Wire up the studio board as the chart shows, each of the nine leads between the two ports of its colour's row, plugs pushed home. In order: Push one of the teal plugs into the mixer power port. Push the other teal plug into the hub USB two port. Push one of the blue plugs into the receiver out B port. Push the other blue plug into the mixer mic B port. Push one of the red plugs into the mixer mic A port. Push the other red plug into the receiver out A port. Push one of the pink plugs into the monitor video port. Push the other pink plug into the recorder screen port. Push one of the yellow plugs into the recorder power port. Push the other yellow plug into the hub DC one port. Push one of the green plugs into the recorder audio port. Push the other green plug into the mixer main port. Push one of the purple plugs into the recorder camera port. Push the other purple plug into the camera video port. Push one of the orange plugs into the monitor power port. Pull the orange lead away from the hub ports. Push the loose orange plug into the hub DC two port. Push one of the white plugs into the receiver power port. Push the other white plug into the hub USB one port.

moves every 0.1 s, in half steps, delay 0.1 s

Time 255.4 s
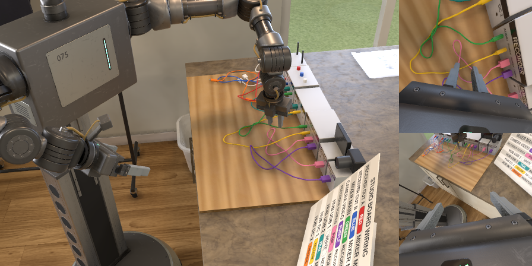C538 R449670441551566555574500432110e358597387 L551733559510598520590500457028e533635598

L446500629497440501500
L446500629497440501500
L446500629497440501500
L445500631497440501500
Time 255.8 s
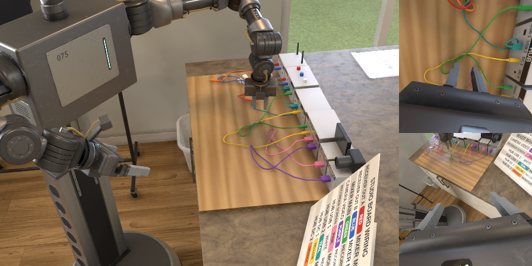C538 R449671441551566555574500432110e358597387 L540733585500598520600500499028e522637625

L446500627500442500500
L446500629500440500500
L446500627498442499500
L447500626498442499500
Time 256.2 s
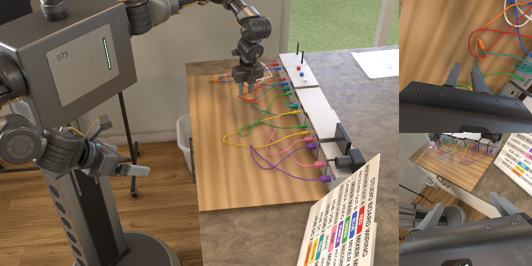C538 R449671441551566555574500432110e358597387 L529733612492598517591500541028e502639648

Re499500502 L445500627498442499500e397484574
Re499498502 L444500629498440499500e405460560
L448498628499440497500e414448544
L452498625499442497500
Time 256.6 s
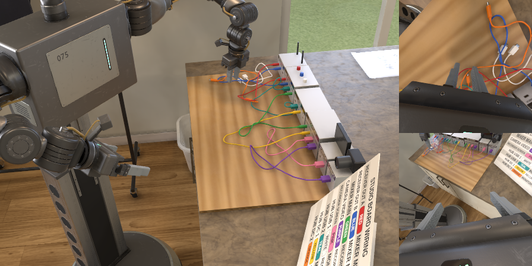C538 R449670442551566555574500432110e358596388 L518733639487599511566501575028e482632661

L454504613501448498500
L461512592501458498500
L473516565501470498500
L485518537501482498500
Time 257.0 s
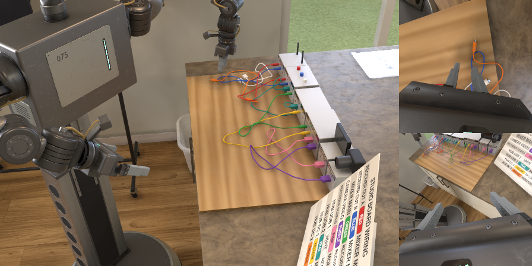C538 R449670442551566555574500432110e358596388 L509735661485599506537500593028e471629665

L494516517500492500500
L498512506
hold
hold
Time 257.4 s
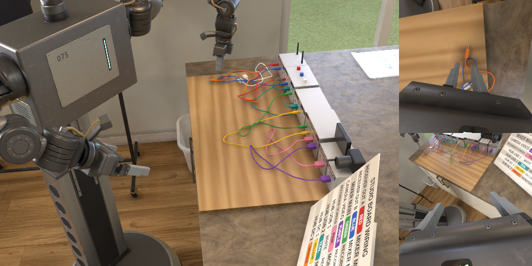C538 R449671441551566555574500432110e358596388 L508738664485599505531500595028e471630665

hold
hold
L488508504
L478516509
L473526512
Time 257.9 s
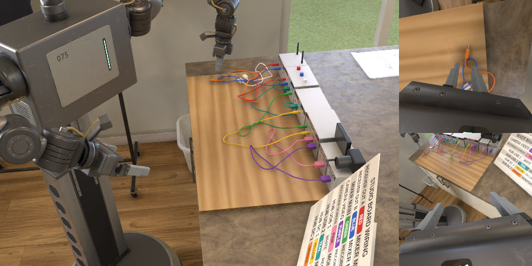C538 R449671441551566555574500432110e358596388 L506739665485599505531500595028e470630665

L475536510e490516505
L483548507
L492554504501502498500
L497550501500502500500
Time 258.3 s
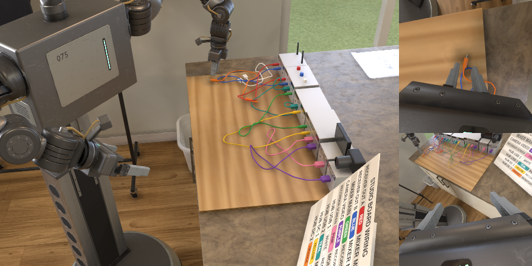C538 R449670442551566555574500432110e358596388 L502747666485599505531500595028e471634665

L500538500
L500524500
L500512500501500498494
L498504499
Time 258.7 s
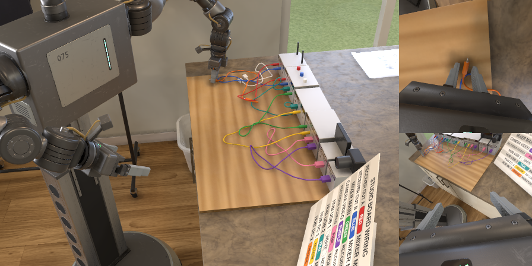C538 R450671441551566555574500432110e358596388 L502754667485599505532500595028e474637664

hold
hold
L500500500500500500494
hold
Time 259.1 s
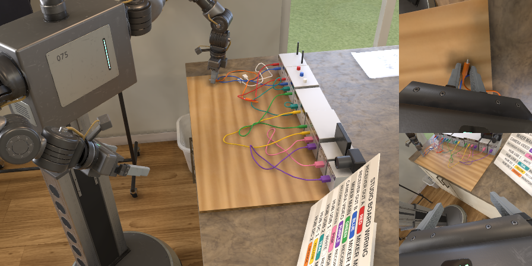C538 R449671441551566555574500432110e358596388 L501755666486599505532500595017e474637664

L500500500500500500494
hold
L500500500500500500496
hold
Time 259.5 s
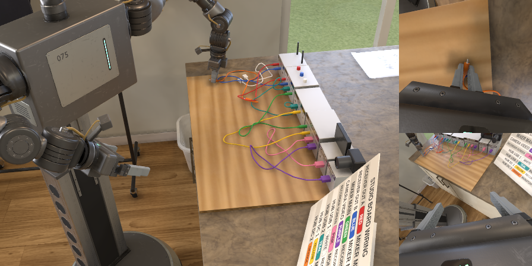C538 R449671441551566555574500432110e358596388 L501755666486599505532500595011e474637664

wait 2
L500498500
L500488500
L501470498
L500442489500506500500
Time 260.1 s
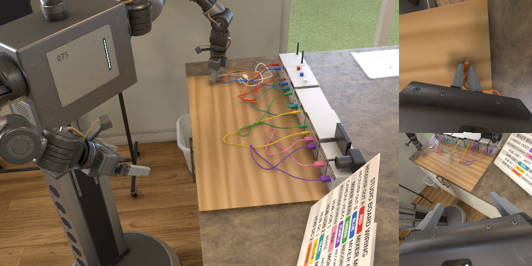C538 R449671442551566555574500432110e358596388 L502752666486599505532500595011e472635665

L500420477499516502500e467464510
L502414452499536502500
L503422425500554500500
L506446400500570500500
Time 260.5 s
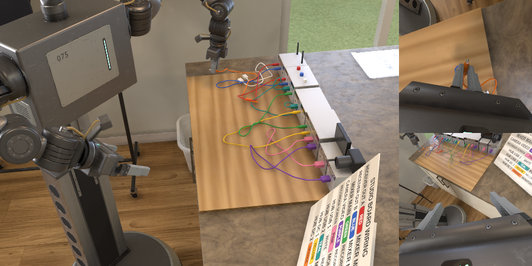C538 R449670442551566555574500432110e358596388 L502736657487599508553500585011e467627666

L509470384499580502500
L509490378499586502500e560512481
L510498374500588500500e576526472
L512500377500586500500e584530466
